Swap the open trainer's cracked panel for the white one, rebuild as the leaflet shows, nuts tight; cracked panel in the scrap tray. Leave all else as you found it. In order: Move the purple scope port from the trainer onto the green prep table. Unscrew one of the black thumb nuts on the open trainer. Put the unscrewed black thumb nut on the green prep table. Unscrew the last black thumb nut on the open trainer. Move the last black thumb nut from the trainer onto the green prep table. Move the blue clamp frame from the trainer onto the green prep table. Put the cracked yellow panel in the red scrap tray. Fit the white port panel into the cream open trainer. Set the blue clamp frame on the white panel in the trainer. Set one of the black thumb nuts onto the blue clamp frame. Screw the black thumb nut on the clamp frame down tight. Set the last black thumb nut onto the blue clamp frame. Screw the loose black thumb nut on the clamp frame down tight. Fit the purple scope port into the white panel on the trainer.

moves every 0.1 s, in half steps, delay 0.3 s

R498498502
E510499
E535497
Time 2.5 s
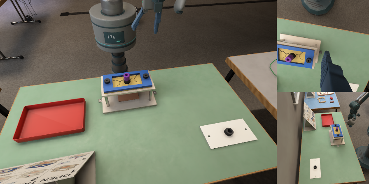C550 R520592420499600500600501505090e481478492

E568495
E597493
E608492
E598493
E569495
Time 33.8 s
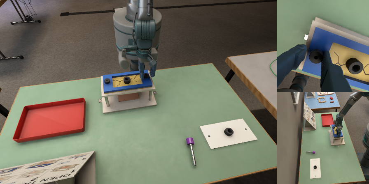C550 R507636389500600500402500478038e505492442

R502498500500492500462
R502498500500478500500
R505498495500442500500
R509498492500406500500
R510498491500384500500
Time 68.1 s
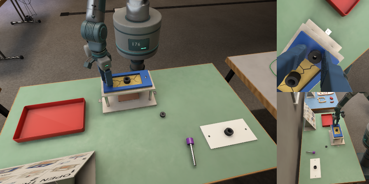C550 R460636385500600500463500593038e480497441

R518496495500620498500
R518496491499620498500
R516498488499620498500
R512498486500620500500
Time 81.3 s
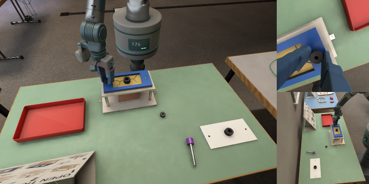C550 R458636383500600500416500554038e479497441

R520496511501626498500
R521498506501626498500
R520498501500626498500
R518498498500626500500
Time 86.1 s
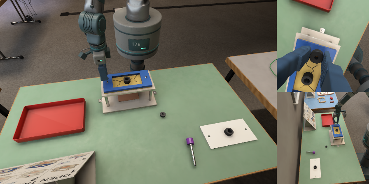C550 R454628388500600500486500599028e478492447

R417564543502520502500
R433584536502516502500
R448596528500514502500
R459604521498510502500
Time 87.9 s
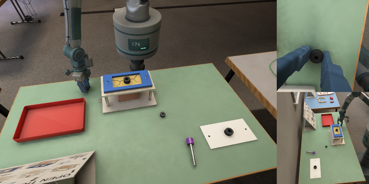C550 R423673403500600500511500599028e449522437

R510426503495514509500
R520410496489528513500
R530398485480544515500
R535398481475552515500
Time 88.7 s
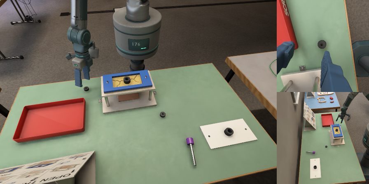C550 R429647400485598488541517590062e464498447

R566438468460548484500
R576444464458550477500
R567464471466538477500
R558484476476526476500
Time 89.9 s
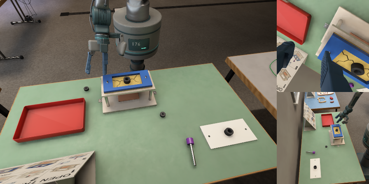C550 R462627383500584446596515524062e479486454

R504498501499500496500
hold
hold
hold
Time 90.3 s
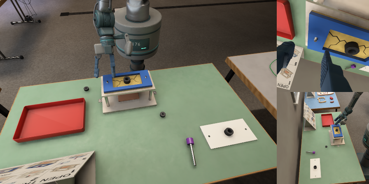C550 R469627380509581442599501517062e478488453

R502512502
R502528502
R500542502
R498542502
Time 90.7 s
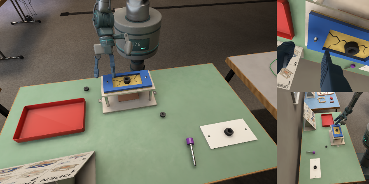C550 R469627380510581442599500517062e478488452

R496534501
R496522501
R500510502
hold
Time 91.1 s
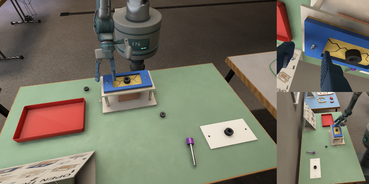C550 R469636380510581442599500517062e475494446

hold
R502498502500500500460
R502498502500500500460
R502498502500500500460
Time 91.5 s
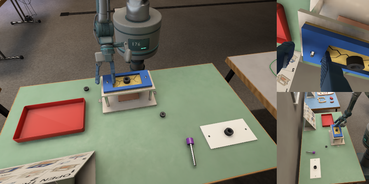C550 R468638380510581442599500517062e474495445

R502498502500500502460
R502498502500500502490
R502498502500500500490
R502498502500500500490
hold
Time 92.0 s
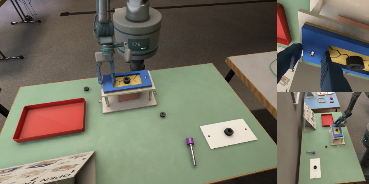C550 R468638380510581442599500517046e474495445

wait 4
R502490500
R502480500
R502470500
R502464502
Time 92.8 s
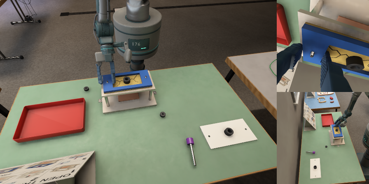C550 R468638380510581442599500517046e474495445

R501454504
R509444504
R538444505498496500500
R572456507498492500500
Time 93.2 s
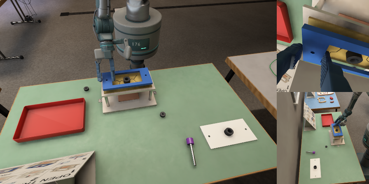C550 R468631380510581442599500517046e476490450

R600472509498490498500
R613484509499490496500
R617494510499488496500
R617498511499488496500
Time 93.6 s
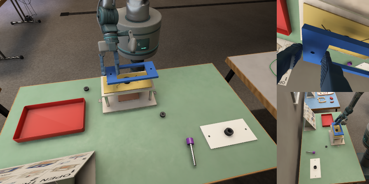C550 R480623380512581442598501521046e485484456

R617498511499486496500
R617498511499486498500
R618498511499486498500
R616502512499486497500
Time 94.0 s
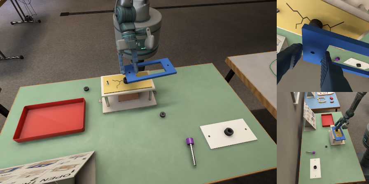C550 R503622382517580443596499528046e496482455

R612514511499486496500
R609528510501488496500
R603546510501490496500
R594560508502492496500
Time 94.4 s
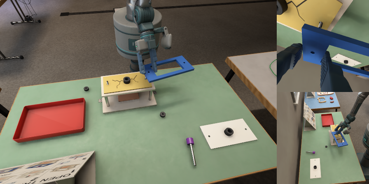C550 R526623383522580444593499536046e508483454

R579574507
R567584507501496498500
R556590507501498503500
R547590507500498504500
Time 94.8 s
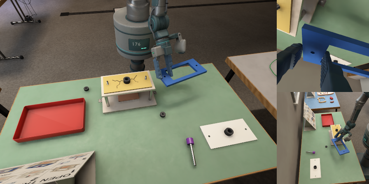C550 R545635384526580446591498541046e521492445

R545592507
R543590507500498500500
R531580504
R518562504
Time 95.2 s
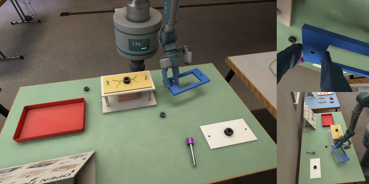C550 R555654385524581446591501542046e534508435

R505544503
R501530503501500498500
R498516504
hold
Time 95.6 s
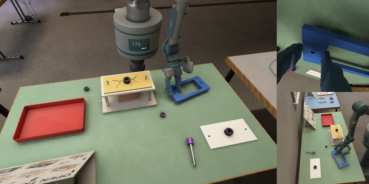C550 R560668386524581446591501542046e541521429

R497496501
hold
hold
hold
hold
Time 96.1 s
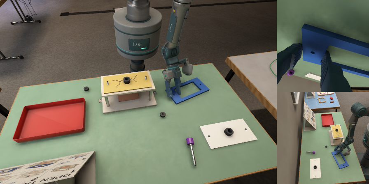C550 R560671386525581447591500542046e542523428

R496496500
hold
hold
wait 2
R499498502500500500510
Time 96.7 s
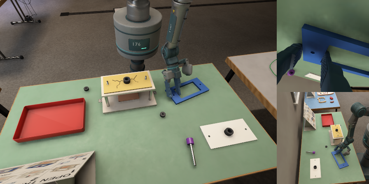C550 R560671386524581447591500542046e541523427

hold
hold
hold
R496494503
R500478504
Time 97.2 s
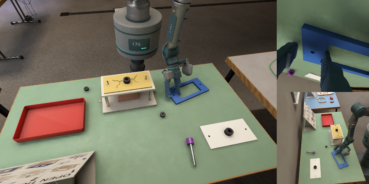C550 R560671386524581447591500542056e541523427

R502458505
R495432502498506499500
R478416501496512500500
R462404496496518500500
R450400496496524500500
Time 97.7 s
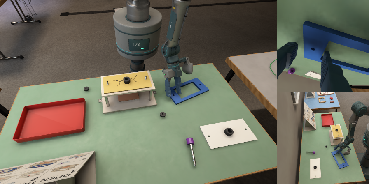C550 R560666386524581447591500542056e540517431

R443400492494528500500
R436406495494530498500
R425416493494534498500
R412426491494538499500
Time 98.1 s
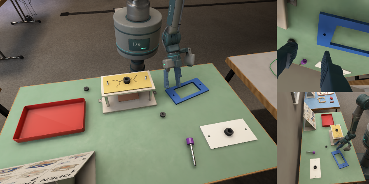C550 R553647385517579441596501529056e534500441

R400442489494540499500
R393456489494542499500
R388472489496544502500
R383484489496544502500
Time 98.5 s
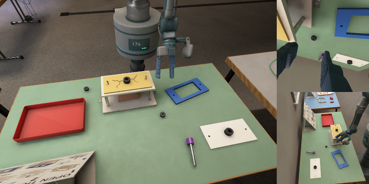C550 R537631383503577436600501506056e525489450

R382494490496544502500
R382498491496546503500
R388500492497544503500
R395498493497542503500
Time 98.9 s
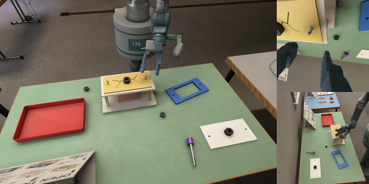C550 R515626381485575436597500477056e517487451

R417498496498532501500
R442498497498524501500
R469498500
hold
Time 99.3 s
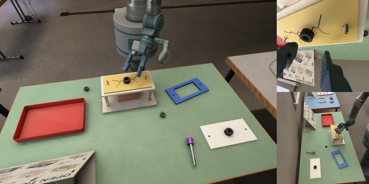C550 R494626379466574441587500450056e511488448

hold
R499500503
hold
hold
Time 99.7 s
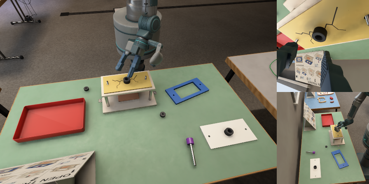C550 R488626379462573444583500444056e510488447

R498516501
R497534499
R497546499
R497540502500502500500
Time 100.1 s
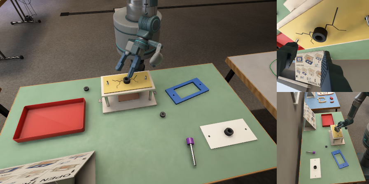C550 R488626379462573444583500444056e510489446

R496532505
R496524505
R498514504
hold
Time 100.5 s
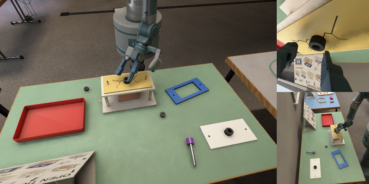C550 R488635379461573444582500443056e511496439

hold
hold
R498498501500500500460
R498498501500500500460
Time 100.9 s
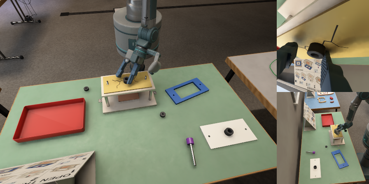C550 R487638379461573444582500443056e511497437

R498498501500500500460
R499498503500500500460
R499498503500500500466
hold
hold
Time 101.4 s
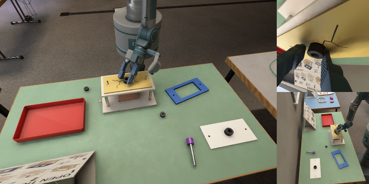C550 R487638379461573444582500443034e511497437

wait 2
R501486502
R501472502
R500462500
R498458501
R493450500
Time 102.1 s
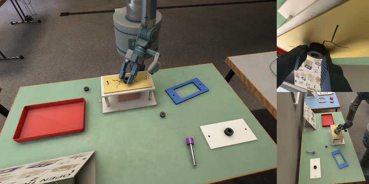C550 R487636379461573444582500443034e511496439

R482444498
R450456491499500498500
R417478482
R394494473499502498500
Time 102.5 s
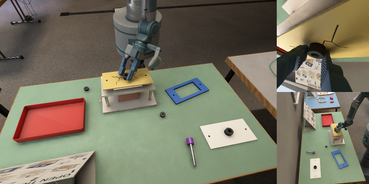C550 R487628379461573444582500443034e509489446

R389496473
R390496475497502500500
R392496476497502500500
R394496475
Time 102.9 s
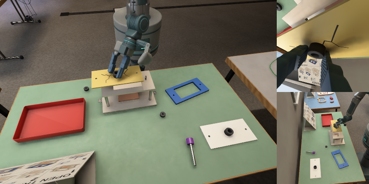C550 R470624374462574444582499443034e496489447

R392496475498502501500
R392496475497502500500
R392500475
R396508475498502501500
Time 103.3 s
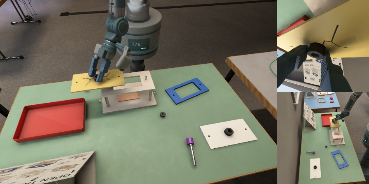C550 R448624369462574444582498442034e483492446

R399520476
R406538479
R411552480501498502500
R427566483502496503500
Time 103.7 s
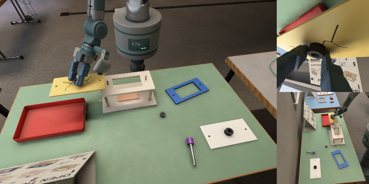C550 R426626363462573443581497441034e471498444

R442570486504496505500
R461560491
R478544496501498504500
R491520501
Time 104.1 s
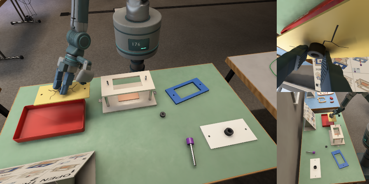C550 R409638359462574444582498443034e459511438

R499506503
hold
hold
hold
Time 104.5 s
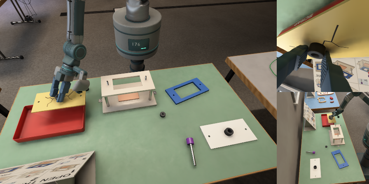C550 R404646358461573444583501444034e456516436

hold
R504494502
hold
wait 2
R492502484500498500500
